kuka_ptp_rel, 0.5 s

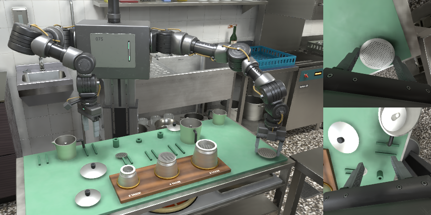R joints 103 8 -112 106 -67 7 54, 471 -61 131, 1 1 -100, -73 -68 -1, 65. L joints 90 60 -125 48 -62 22 64, 472 699 37, 0 0 -100, 32 95 0, 81. Torso joints 839. Base. Camera 1535 187 727, -91 4 -41, 3 100 3

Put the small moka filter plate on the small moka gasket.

R: PTP_REL {A1 -2.11, A2 -7.96, A3 -1.47, A4 -5.33, A5 3.61, A6 -4.68, A7 -16.54}
L: PTP_REL {A1 11.32, A2 2.07, A3 2.00, A4 18.15, A5 -8.55, A6 -8.36, A7 -5.60}
L: GRIP(73.7)
